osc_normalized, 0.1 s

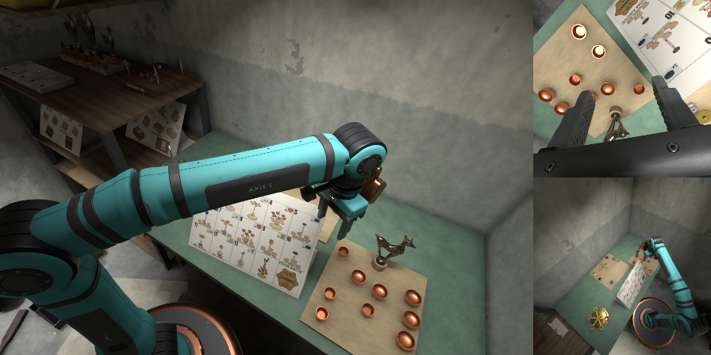R 339 -447 302, 0 1 -100, 71 70 1, 62. Camera -76 -372 805, 72 16 -67, 24 -97 2

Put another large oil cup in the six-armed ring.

[-0.010, -0.142, -0.041, 0.000, 0.000, 0.000, -0.13]
